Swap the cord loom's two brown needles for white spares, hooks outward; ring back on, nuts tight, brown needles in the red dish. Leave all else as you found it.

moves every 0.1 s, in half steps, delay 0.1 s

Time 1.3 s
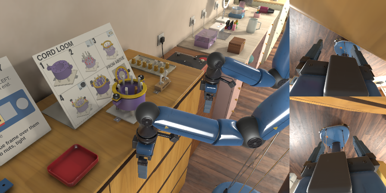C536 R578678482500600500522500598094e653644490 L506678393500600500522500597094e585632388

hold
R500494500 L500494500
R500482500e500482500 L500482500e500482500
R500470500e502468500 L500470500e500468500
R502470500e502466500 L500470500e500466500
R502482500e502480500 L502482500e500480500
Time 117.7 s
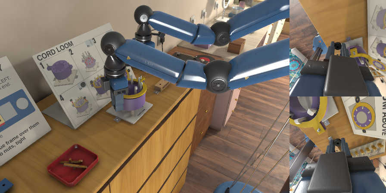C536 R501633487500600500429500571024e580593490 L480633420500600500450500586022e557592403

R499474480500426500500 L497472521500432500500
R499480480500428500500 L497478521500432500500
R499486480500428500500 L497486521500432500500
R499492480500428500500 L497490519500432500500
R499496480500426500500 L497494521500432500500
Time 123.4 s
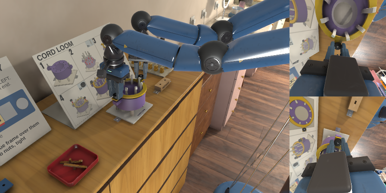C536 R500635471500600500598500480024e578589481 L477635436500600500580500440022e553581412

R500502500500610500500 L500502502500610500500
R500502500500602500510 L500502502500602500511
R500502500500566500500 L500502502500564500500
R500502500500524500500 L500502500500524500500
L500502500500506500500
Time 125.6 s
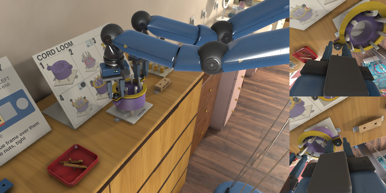C536 R500635471500600500563500578034e578589482 L477635437500600500590500543033e554582412

R500500500500390500500 L500498500500390500500
R500500500500390500500 L500498500500390500500
R500498500500390500500 L502500500500390500500
R502498500500390500500 L500498500500390500500
R502500500502392500500 L500498500500392500500
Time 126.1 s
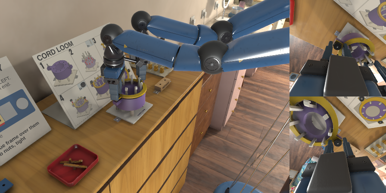C536 R500635471500600500465500594034e578589482 L478635437500600500508500600033e553581412

R500500500502392500500 L500500500500392500500
R500498500500390500500 L502500500500390500500
R500498500500390500500 L502498500500390500500
R502500500500390500500 L500500500500390500500
R502500500500390500500 L500500500500392500500
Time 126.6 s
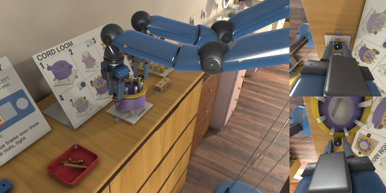C536 R500635471500600500401500517034e578589481 L478635437500600500418500557033e554582412

R500500500500390500500 L502498500500390500500
R500498500500392500500 L502498500500390500500
R502498500500392500500 L500500500500390500500
R502500500500390500500 L500500500500392500500
R500500500500398500481 L500500500500398500481
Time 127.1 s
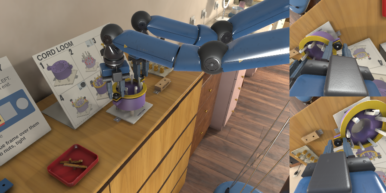C536 R500635471500600500436500423034e578589482 L477635437500600500409500458033e553582412

R500498500500436500500 L502500500500434500500
R500498500500482502500 L502498500500482500500
R500500500500540502500 L500498500500542500500
R502500500500586500500 L500500500500588500500
R502500500500606500500 L500500500500606500500
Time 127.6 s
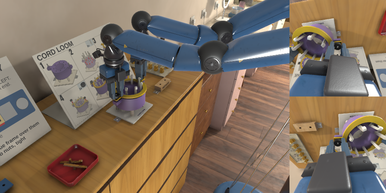C536 R500635471500600500449500414024e578590481 L477635437500600500417500444024e553581412

R502500500500610500500 L500500500500610500500
R502500500498610500500 L500500500500608500500
R502500500498610500500 L500500500500608500500
R502500500500610500500 L500500500500610500500
R502500500500610500500 L500500500500610500500
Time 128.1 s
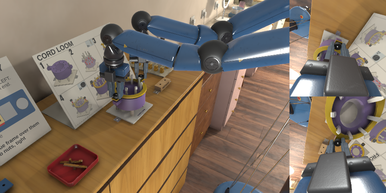C536 R500635471500600500400500500024e578590481 L478635437500600500410500543023e553581412

R500500500500610500500 L500500500500610500500
R500500500500610500500 L500500500500610500500
R500500500498608500500 L500500500500610500500
R500500500498608500500 L500500500500610500500
R500500500500610500500 L500500500500610500500
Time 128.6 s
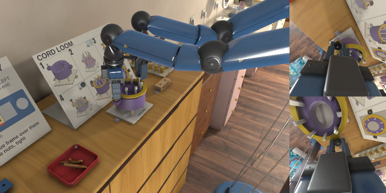C536 R500635471500600500450500586024e578589482 L478635436500600500492500600023e553581412

R500500500500610500500 L500500500500610500500
R500500500500610500500 L500500500500610500500
R500500500500610500500 L500500500500610500500
R500500500500610500500 L500500500500610500500
R500500500500610500500 L500500502500610500500
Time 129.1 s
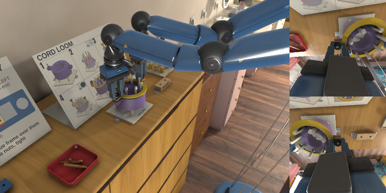C536 R500635471500600500549500587024e578589481 L478635436500600500582500557023e554582412

R500500500500610502500 L500500502500608500500
R500500500500610502500 L500500502500608500500
R500500500500610500500 L500500500500610500500
R500500500498610500500 L500500500500610500500
R500500500498608502500 L500500500500610500500
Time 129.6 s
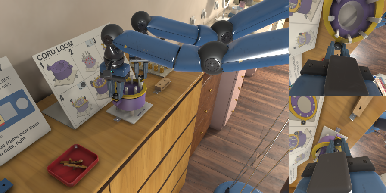C536 R500635471500600500600500500024e578589481 L477635436500600500591500458023e554582412

R500500500500608500500 L500500502500610500500
R502500500500610500500 L500500502500610500500
R502500500500602500510 L500500500500602500510
R502500500500566500509 L500500500500564500500
R502500500500526500500 L500500500500526500500
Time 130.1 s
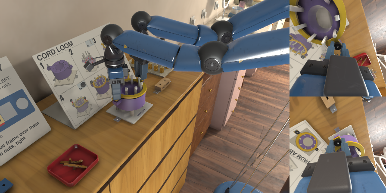C536 R500635471500600500557500418024e578589482 L477635436500600500516500401023e554582412

hold
hold
L502498500
hold
hold
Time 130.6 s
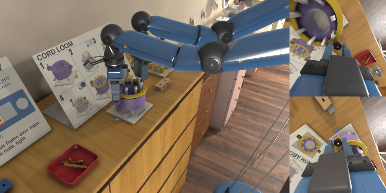C536 R500635471500600500552500415033e578590482 L477635437500600500511500401033e554582412

hold
R500498500500454500500 L500500500500454500500
R500498500500408500500 L500500500500408500500
R500500500500392500500 L500498500500392500500
R500500500500392500500 L502498500500390500500
R502500500500390500500 L502500500500390500500
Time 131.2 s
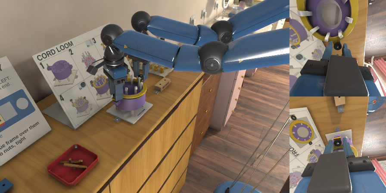C536 R500635471500600500589500454033e578589481 L477635437500600500561500421033e554582412

R502498500500390500500 L502500500500390498500
R502498500500390500500 L500498500500390498500
R500498500500390500500 L500498500500390500500
R500500500500392500500 L500500500500392500500
R500500500500392500500 L500500500500392500500
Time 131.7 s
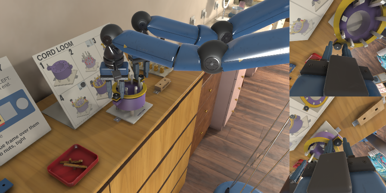C536 R500635471500600500584500554033e578589481 L477635437500600500599500513033e553581412

R500500500500390500500 L500498500500390500500
R502500500500390500500 L502498500500390500500
R502498500500390500500 L502498500500390500500
R502498500500390500500 L502500500500390500500
R500498500500392500500 L502500500500392500500
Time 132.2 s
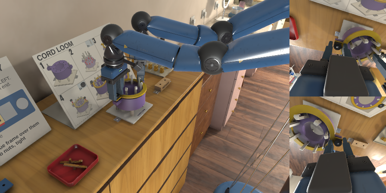C536 R500635471500600500495500600033e578590482 L477635436500600500538500592033e554582412

R500500502500392500500 L500500500500392498500
R500500500500390500500 L500500500500390498500
R500500500502390500500 L500498500500390500500
R500498500500390502500 L500498500500390500500
R502498500500390500500 L502498500500390500500
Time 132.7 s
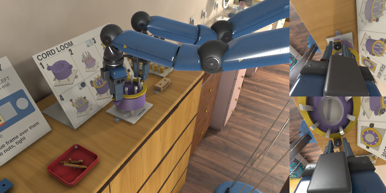C536 R500635471500600500411500546033e578589481 L477635436501600500440500580033e553581412

R502500500500390500500 L502498500500390500500
R502500500500390500500 L500500500500392500500
R500500500500390500500 L500500500498390500500
R500498500500392500500 L500498500498390500500
R500498500500392502500 L500498502500390500500
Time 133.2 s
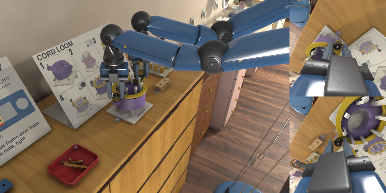C536 R500635471500600500416500446033e578589482 L478635436501600500401500488033e553581412

R502500500500398502481 L500500500500398500481
R502500500500434500500 L502500500500436500500
R500498500500482500500 L502498500500484500500
R500498500500540500500 L502498500500540500500
R500500500500588500500 L502498500500586500500
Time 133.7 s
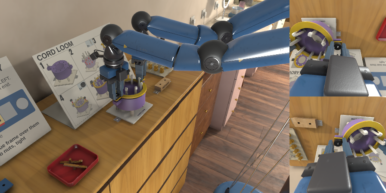C536 R500635471500600500469500405025e578590482 L477635437501600500431500427024e553581412

R500500500500606500500 L500498500500606500500
R500500500500610500500 L500498500500610500500
R500500500500610500500 L500498500500610500500
R502500500500610500500 L500498500502610500500
R502500500500610500500 L500500500502610500500
